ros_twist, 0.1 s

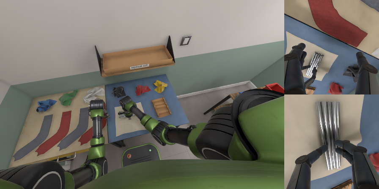R 472 21 813, 30 0 -95, 95 -1 30, 18, tips 0 -18 145, 12 17 146, -12 17 146. L 510 221 913, 0 0 -100, 94 35 0, 126, tips 0 75 145, 12 -74 147, -12 -74 147. Base. Camera 99 -15 1730, 51 -12 -85, -23 -97 0

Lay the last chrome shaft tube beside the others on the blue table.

right_twist: {linear: {x: 0.005, y: -0.001, z: 0.013}, angular: {x: 0.00, y: 0.00, z: 0.00}}
right_gripper: {position: 0.023}
right_thumb: {thumb_x: 0.000, thumb_y: 0.000, thumb_z: 0.000}
right_index: {index_x: 0.000, index_y: 0.000, index_z: 0.000}
right_middle: {middle_x: 0.000, middle_y: 0.000, middle_z: 0.000}
left_twist: {linear: {x: 0.000, y: 0.000, z: 0.000}, angular: {x: 0.00, y: 0.00, z: 0.00}}
left_gripper: {position: 0.126}
left_thumb: {thumb_x: 0.000, thumb_y: 0.000, thumb_z: 0.000}
left_index: {index_x: 0.000, index_y: 0.000, index_z: 0.000}
left_middle: {middle_x: 0.000, middle_y: 0.000, middle_z: 0.000}
cmd_vel: {linear: {x: 0.000, y: 0.000}, angular: {z: 0.00}}
